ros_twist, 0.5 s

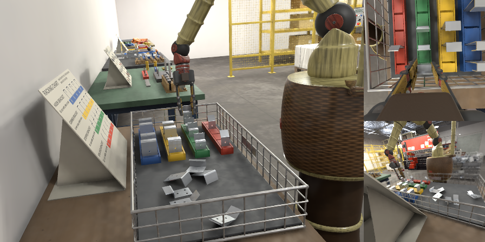R 599 -64 113, -12 28 -95, 91 40 0, 39. Base. Camera 264 1210 500, 26 -91 -31, -97 -25 -6

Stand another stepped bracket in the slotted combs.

twist: {linear: {x: 0.001, y: 0.000, z: -0.049}, angular: {x: -0.02, y: -0.01, z: 0.00}}
gripper: {position: 0.000}
cmd_vel: {linear: {x: 0.000, y: 0.000}, angular: {z: 0.000}}
